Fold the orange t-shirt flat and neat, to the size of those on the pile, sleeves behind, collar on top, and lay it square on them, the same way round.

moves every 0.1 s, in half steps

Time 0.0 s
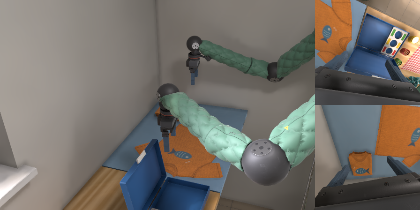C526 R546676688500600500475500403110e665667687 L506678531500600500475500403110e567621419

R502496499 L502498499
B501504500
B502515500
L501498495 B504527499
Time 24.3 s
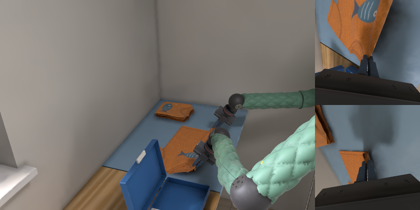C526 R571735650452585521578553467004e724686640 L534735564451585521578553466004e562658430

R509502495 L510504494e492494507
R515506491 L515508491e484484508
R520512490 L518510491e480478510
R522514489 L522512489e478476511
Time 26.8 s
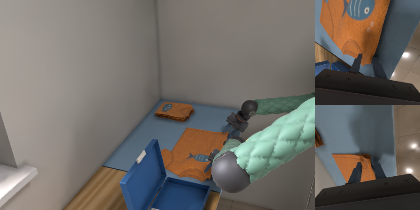C526 R587742643451584522578553467033e740684635 L550742557451584521577554467032e549641436

R511492495 L510492494e492488510
R513494494 L514494492e492488510
R518494491 L518494491e492490510
R522490489 L520490490e492490507
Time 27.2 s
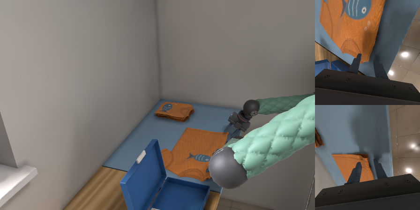C526 R590741642451585521578553467036e742683634 L553741556451585521578553466036e547638437

R523488488 L523490488e495492503
R522488489499500498500 L523490488499500498500
R520488490e505498497 L520488490
R512486493499500498500 L513484494499500498500
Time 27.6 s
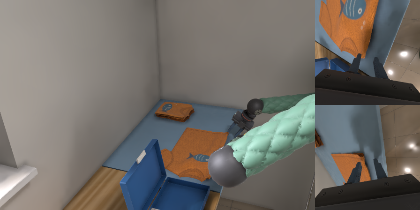C526 R594739640452585521578552467036e747681634 L557739554452585521578553466036e546636436

R506478494498500497500 L507478496500500496500
R499470498499500494504 L499472498498500492504
R496462500498500492500 L496464500497500490500
R494458501496500489506 L494458501497500490506
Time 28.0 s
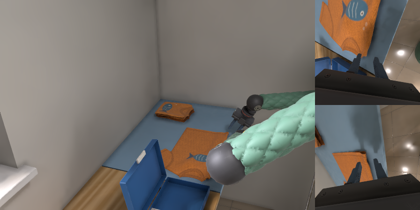C526 R594733640456587519581548466040e745680637 L557733554456588519580548465040e545633435

R495462503496500489500 L494462501496500489500
R490468503496500489500 L492470502494500487500
R484478505494500487500 L484478505494500487500
R476488507493500485500e439512516 L476488510494500487500
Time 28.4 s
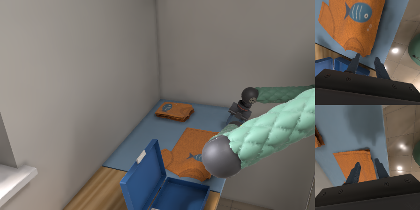C526 R592727641464592516585539464042e737680643 L555727555464592516584539463042e542627435

R465492512492500484500 L464492515493498485500
R454492516494500483503 L455492518492500484503
R445492521494500483500 L447492520493500481500e484470531
R443490522491500482500 L442490521493500481500
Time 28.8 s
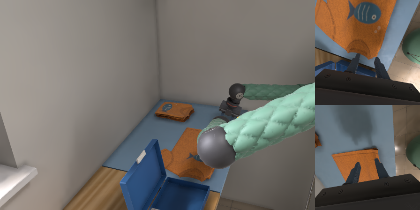C526 R582726645476597511589526462042e721682648 L545726560476597510589526462042e539621440

R443490523491500482500 L443492523492500484500
R445492521493500485500e401508506 L445494521493500485500
R449492519494500487500e408506502 L449492519496500486500
R457492517495500489500e418502503 L457492517497500488500
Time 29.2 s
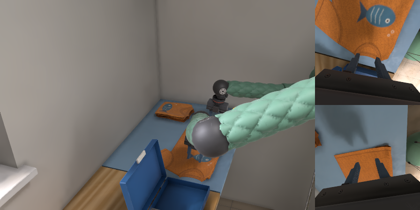C526 R569725651488599505591513461045e702683650 L532725565488599505591513461045e537618447

R468492512497500490500e436500502 L468494510497500490500
R481496507499500494500 L481496507497500495500
R494496501 L492496502499500498500
R499496498
